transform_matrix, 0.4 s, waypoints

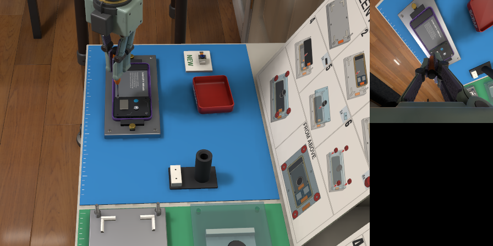R 701 1 108, 0 0 -100, 49 87 0, 9. Camera 1552 73 851, -69 5 -72, 2 100 5
matrix: -0.870 0.493 0.005 0.701 0.493 0.870 -0.004 0.001 -0.006 -0.001 -1.000 0.108; gripper: 0.009

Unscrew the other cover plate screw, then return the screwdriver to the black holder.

matrix: -0.142 0.990 0.002 0.701 0.990 0.142 -0.006 0.001 -0.006 0.001 -1.000 0.109; gripper: 0.000
